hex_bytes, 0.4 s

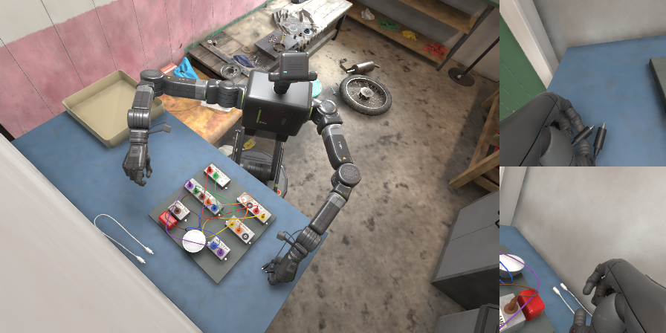R -253 914 467, 16 90 -39, -12 -38 -92, 11, tips 17 28 106, 18 66 108, 6 43 74, -10 40 66, -21 39 59. L 227 1106 204, -38 92 9, 21 0 98, 4, tips 17 -32 106, 19 -59 108, 6 -44 74, -10 -40 66, -21 -39 59. Base. Camera 1103, 11 85 52, 99 -13 0

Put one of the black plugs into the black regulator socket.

800800800800800800E19800800800800800800800800800800800800800800800800800800800800800FFF80C7B07D380983F7D28018027CF8018027E380A8007D7800800800
